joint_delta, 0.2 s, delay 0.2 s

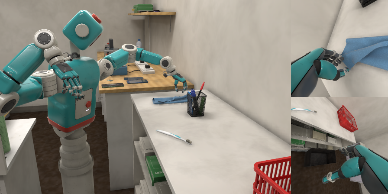R joints 99 71 -35 128 -88 112 -128, 289 -211 194, 0 0 -100, 100 0 0, 63, tips 10 -8 81, 14 69 82, 3 70 83, -8 70 80, -19 69 68. L joints 40 107 -47 86 107 -39 -2, 316 457 39, 1 0 -100, -96 -26 -1, 18, tips 10 -17 82, 15 -45 83, 2 -45 82, -8 -45 80, -18 -45 72. Torso joints 204. Camera 847 -656 409, -53 79 -32, 83 56 0

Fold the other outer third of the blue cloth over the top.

L497499500501496501501499t500500500m500500500l500500500
